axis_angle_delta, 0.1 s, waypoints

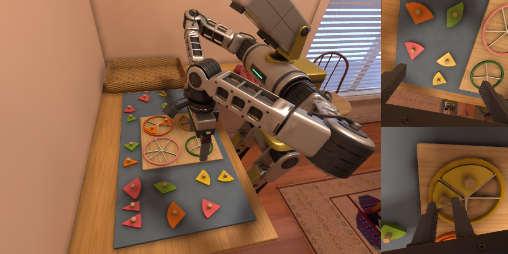R 331 -130 908, 12 3 -99, -26 97 0, 22. L 400 238 1076, 0 0 -100, 0 -100 0, 110. Base. Camera 531 640 1497, -19 -73 -66, -97 22 4

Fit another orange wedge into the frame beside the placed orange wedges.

right position: -0.3 -1.4 1.3; rotation: -0.31 0.34 0.89 0.1; gripper: 3.1
left position: 0.0 0.0 0.0
base: 0.0 0.0 0.0
